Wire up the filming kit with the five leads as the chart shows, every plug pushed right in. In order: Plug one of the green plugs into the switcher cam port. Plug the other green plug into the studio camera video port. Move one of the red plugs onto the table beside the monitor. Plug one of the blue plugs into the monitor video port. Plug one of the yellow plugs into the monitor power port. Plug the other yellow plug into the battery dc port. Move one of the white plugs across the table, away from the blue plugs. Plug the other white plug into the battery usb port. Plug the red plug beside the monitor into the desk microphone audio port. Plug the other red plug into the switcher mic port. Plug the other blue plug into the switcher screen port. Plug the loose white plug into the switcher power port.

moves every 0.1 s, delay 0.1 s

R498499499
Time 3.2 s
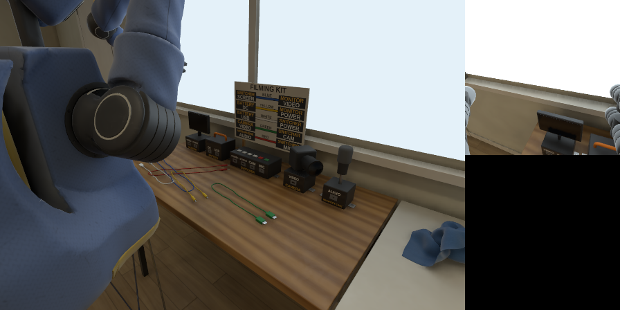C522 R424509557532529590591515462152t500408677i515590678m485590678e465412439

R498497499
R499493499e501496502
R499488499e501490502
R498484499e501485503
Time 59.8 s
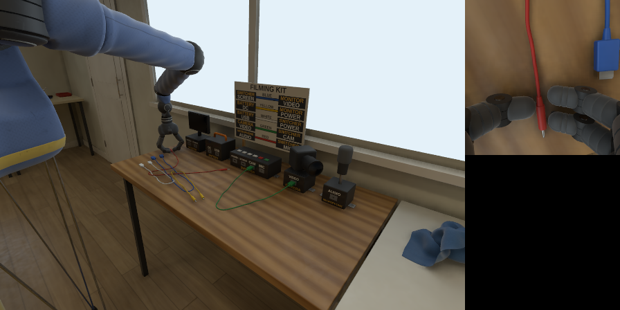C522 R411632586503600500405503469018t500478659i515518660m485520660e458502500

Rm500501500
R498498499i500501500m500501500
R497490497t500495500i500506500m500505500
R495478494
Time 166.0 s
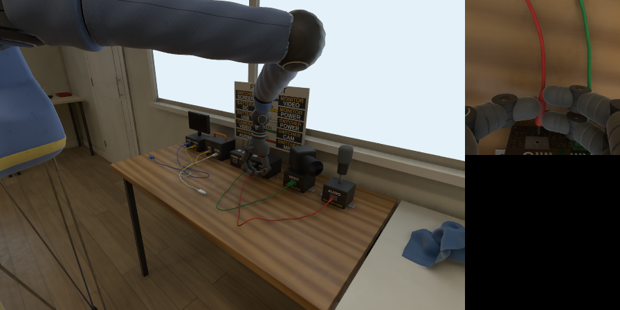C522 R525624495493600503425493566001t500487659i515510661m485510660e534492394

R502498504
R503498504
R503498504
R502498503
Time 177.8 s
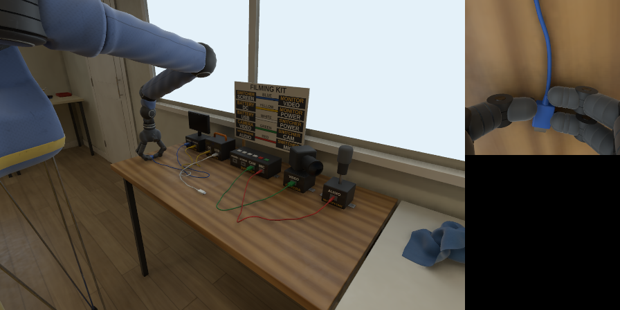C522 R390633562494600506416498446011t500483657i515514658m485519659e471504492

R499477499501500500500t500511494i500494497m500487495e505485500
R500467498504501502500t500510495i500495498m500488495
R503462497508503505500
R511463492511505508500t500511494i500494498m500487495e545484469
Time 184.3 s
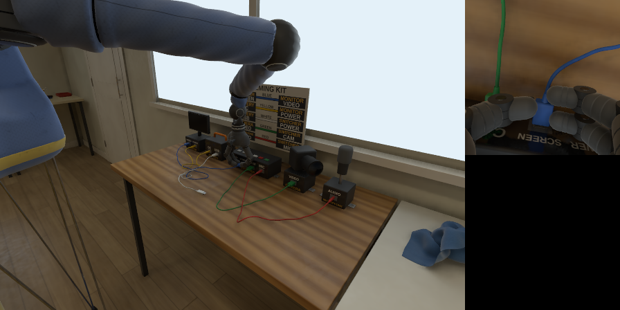C522 R508624517503600500420502560011t500483659i515513659m485519661e528493420

hold
Rm500483492
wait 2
R500498501t500517490i500489494
R501498503
R503498505t500515491i500490495m500484492
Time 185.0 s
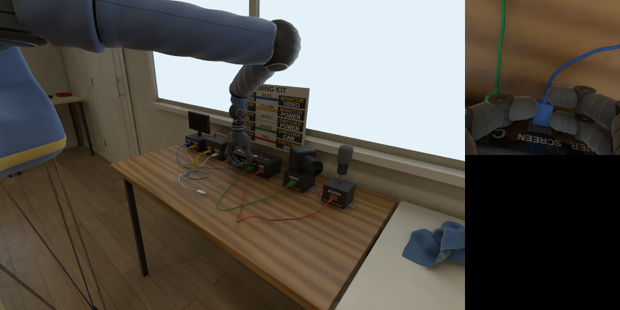C522 R508624517503600500420502560010t500483659i515514660m485519661e528493421

R504499506t500517490i500489494m500482491
R505499507
R506498507500500500500
R505498507
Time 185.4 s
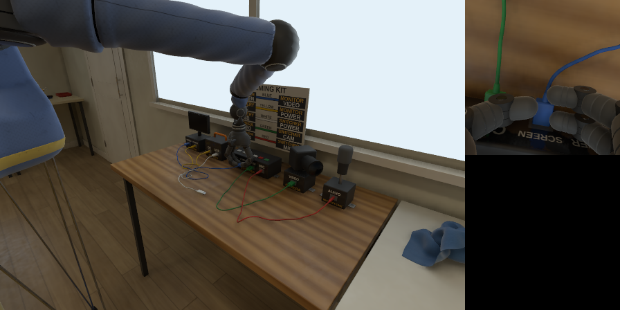C522 R509624518503600500420502559010t500483659i515514660m485519661e527494422

R507498508
hold
R505498506
hold
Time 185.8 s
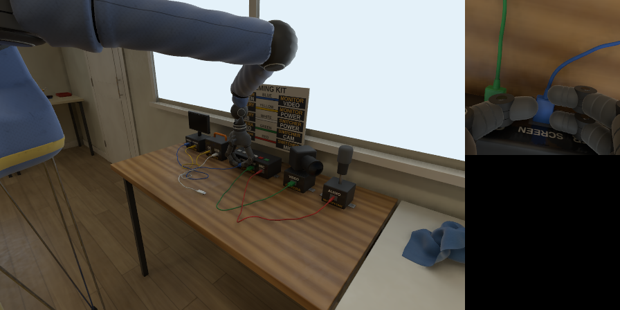C522 R510624519503600500419502559011t500483659i515515660m485519661e527494422

hold
R502498503
R499498500t500513493i500491495m500486494
R499498499t500504497i500497498m500495498
Rt500499500i500501500m500501500
R499498500t500498500i500502500m500502500
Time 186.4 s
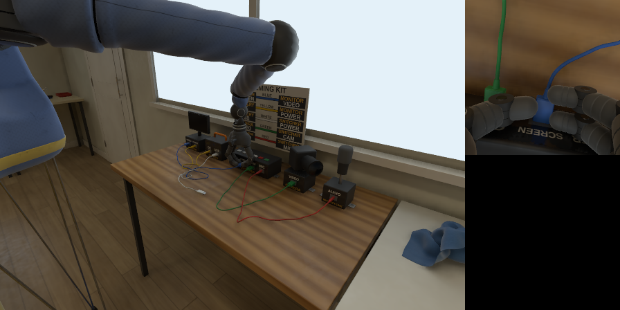C522 R510624519503600500420502559011t500483659i515514660m485519662e527494422

Rt500496500i500504500m500503500
Rt500495500i500505500m500504500
Rt500491500i500511500m500508499
Rt500494500i500510500
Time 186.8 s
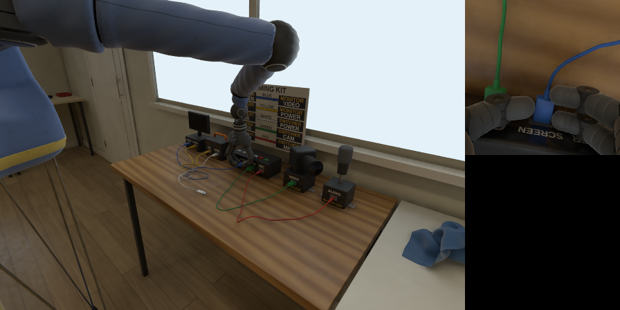C522 R510624519503600500420502559020t500478659i515519660m485523662e527494422

Ri500505500m500506498
Rt500499500m500502499
R499498499i500499500m500499500
R498494498i500499500m500497500
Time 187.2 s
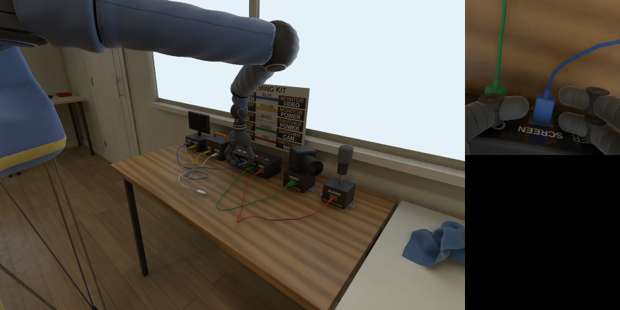C522 R510624519503600500420502559031t500474658i515526660m485529660e527494422

R497489497m500496500
R493481494
R489474489502501500500e506488486
R484468483509505500500e513482462
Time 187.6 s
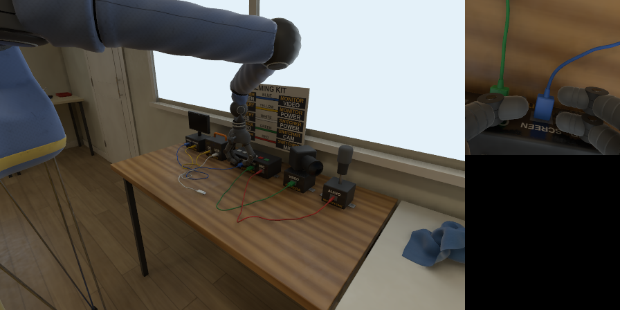C522 R508619517503600501420502560029t500474659i515525660m485525660e529490417

R481465478516509501500e517484439
R478473472521513503500e515488427
R476484469523516505500e511487424
R474492469524518507500e507496420
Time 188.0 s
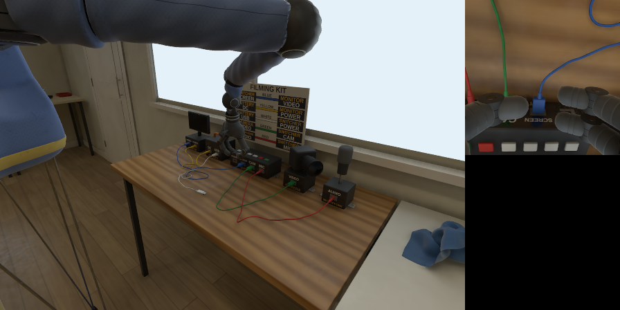C522 R500607507504597525430485570029t500474659i515525660m485525660e535483389

R471497468524520510500e502508417
R470500464523522513500
R469500462519524516500
R467501460513525518500
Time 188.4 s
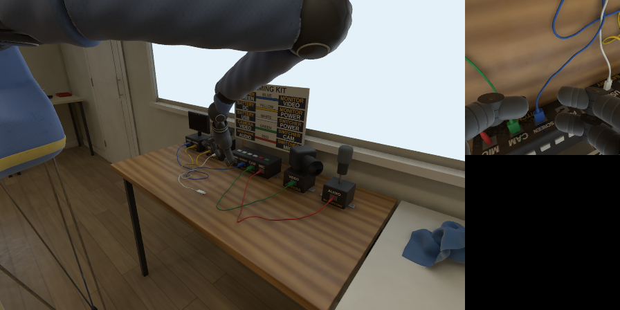C522 R487605494503584553459453578029t500474659i515525660m485525660e534487358

R466504462503525518500
R467506466493524518500
R472508473487522515500e503499519
R479512480483520512500e505498539
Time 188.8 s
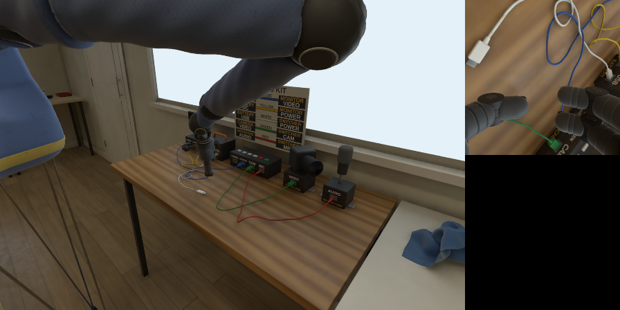C522 R473607478502585552503448585029t500474659i515525660m485525660e534488355

R484515485481519510500
R488517488479518508500
R492518494476518505500e501507571
R496518499475517503500e497508575
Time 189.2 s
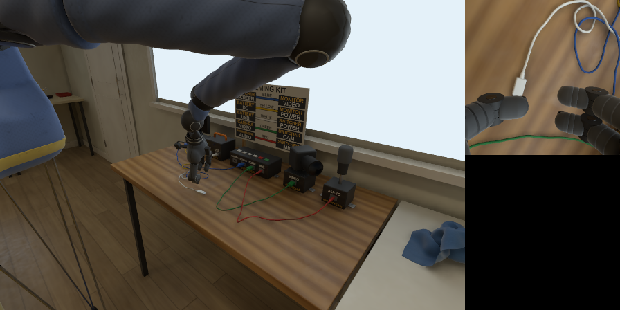C522 R467615471500596527534474590029t500474659i515525660m485525660e535489379

R498515501479513501500e494504565
R499508502485508500500
R499503500491504500500
hold
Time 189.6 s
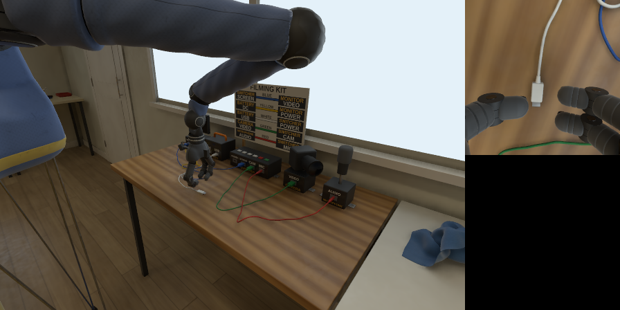C522 R467620471500600502549498587029t500474659i515525660m485525660e534491398

R499498499499500499500
hold
R499500501
R498504501499500499500
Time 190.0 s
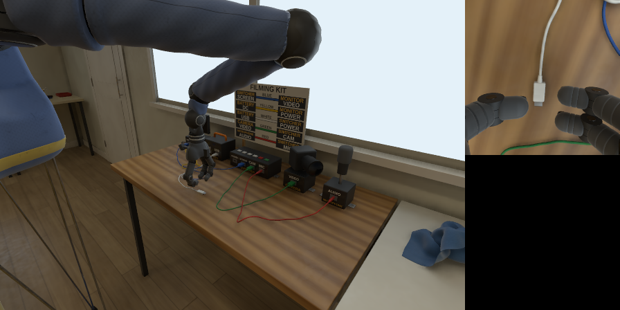C522 R467620471500600500550499587029t500474659i515525660m485525660e533491399

R497509500499500497500
R495514499499500495500
R494517499498500493500
R495517499
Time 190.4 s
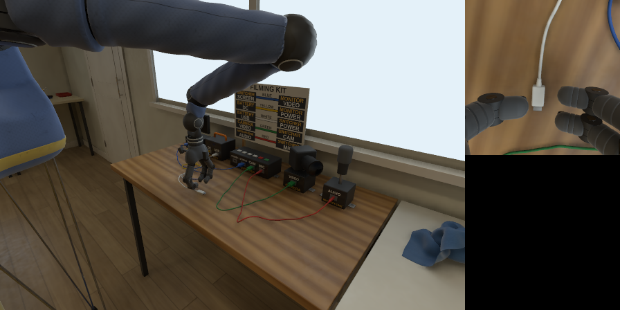C522 R466626471505600499550499587029t500474659i515525660m485525660e531495408

R497515500499500497500
R499512499
R499509499
R498505499
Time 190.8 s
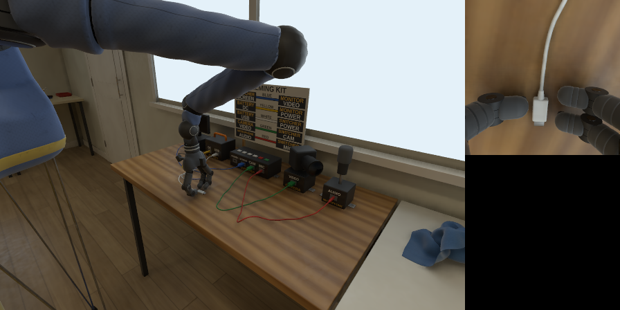C522 R466632471509600497550498587028t500474659i515525659m485525660e530498411

R498504499
Rm500499500
Rt500502499i500498500m500497499
Rt500504499i500497500m500496499
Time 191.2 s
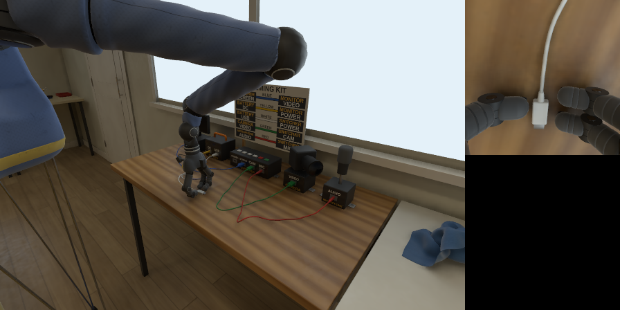C522 R466632471509600497550498587028t500474658i515524658m485524660e530498410

hold
Rt500504500i500496501m500496499
Rt500508497i500493499m500493497
Rt500512495i500489497m500490495
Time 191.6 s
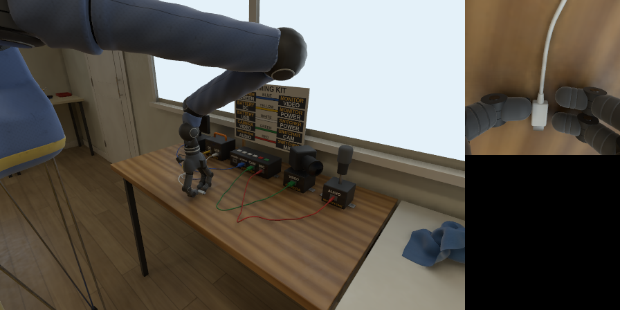C522 R466633471509600497550498587019t500479656i515521657m485520659e530499411

R499502499t500511496i500490498m500490496
Rt500510497i500492499m500491497
Rt500510496i500493499m500490497
Rt500511495i500492498m500489496
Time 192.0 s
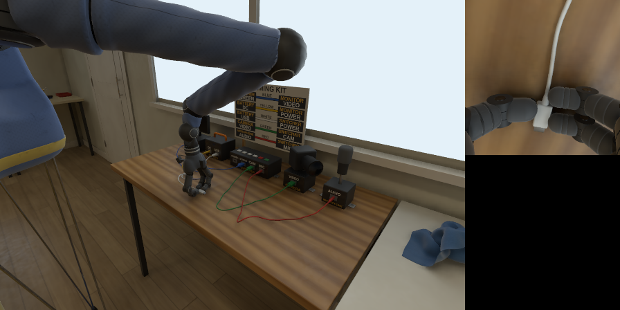C522 R465633471509600497550498587010t500484655i515514656m485517658e530499411

Rt500512495i500491498m500488496
R499500499
R498497499
R499491499500499500500t500513493i500490496m500486494e502493497
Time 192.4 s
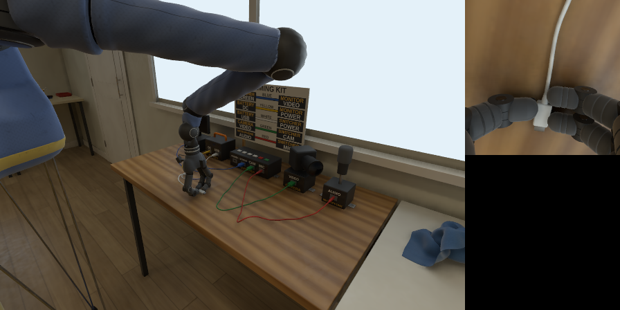C522 R465633471509600497550498587008t500484657i515513658m485517659e530498411

R499479499501499500500
R499468500504498500500t500511494i500493497m500488495
R500462502511492501500t500510495i500494498m500489496
R504459507517486502500e514477437
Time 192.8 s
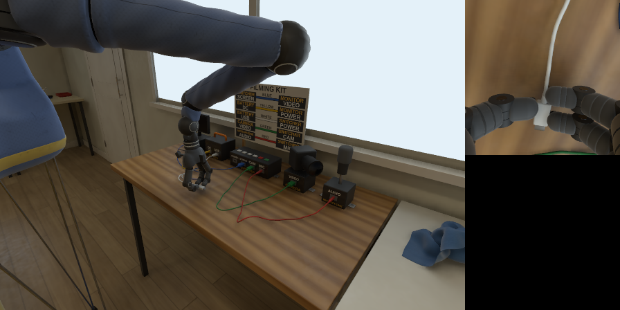C522 R466623472509600502547494588008t500484658i515512658m485516660e533492402

R507467512519483500500t500512493i500492496m500488494e512482434
R509478519520481499500t500514492i500491495m500486493e506494433
R511486523520480498500t500516491i500490495m500485493e503501432
R514490527519478496500e501503439
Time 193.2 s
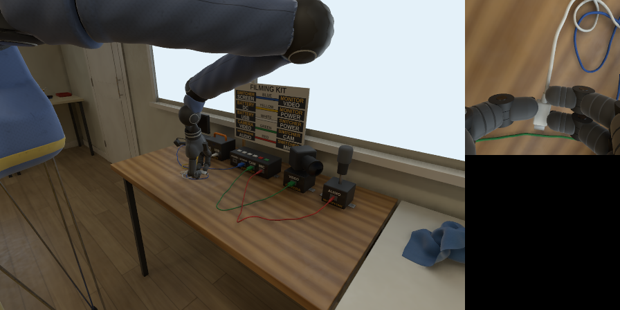C522 R469611479505595531523469592008t500484658i515512658m485516660e535488377

R515496530518476493500i500489495m500485492e498506454
R517500533516475490500t500516490m500484492e498505471
R519501539507472487500e500502504
R520502545497470485500e501497538
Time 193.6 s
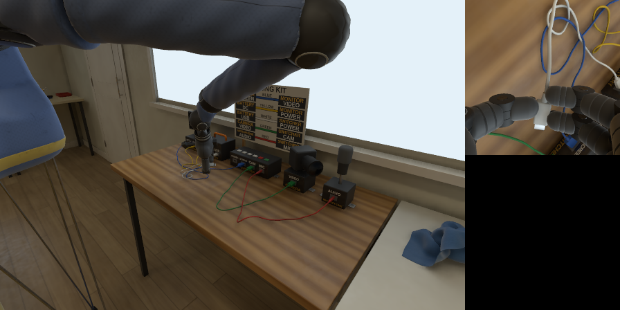C522 R476610493500586551485450585007t500484659i515512659m485516661e535489370

R519505546489471486500e499502556
R518505542483473487500e494511566
R516508535479476489500e490520570
R514513529478480492500e485517575
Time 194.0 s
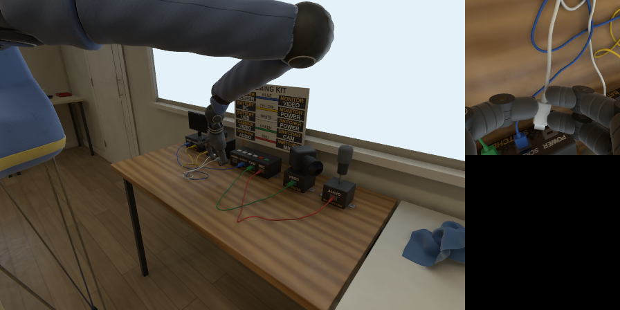C522 R485613511498594534441472576007t500484659i515512659m485516661e533493397

R512519524479484494500e481509577
R511519520484489495500
R510518515490494497500
R508513510495497498500
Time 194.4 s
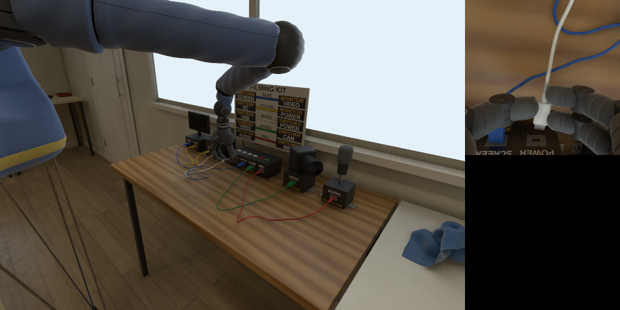C522 R491621520500600508424495565007t500484659i515512659m485516661e527496421

R505506506
R503501503t500516490
Rt500512493i500492496m500487494
R498499500
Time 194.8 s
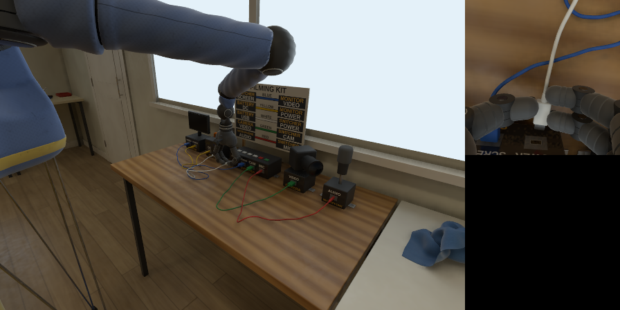C522 R494624523501600505423497564007t500484659i515512659m485516661e526496425

hold
hold
hold
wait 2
R501498500499500500500
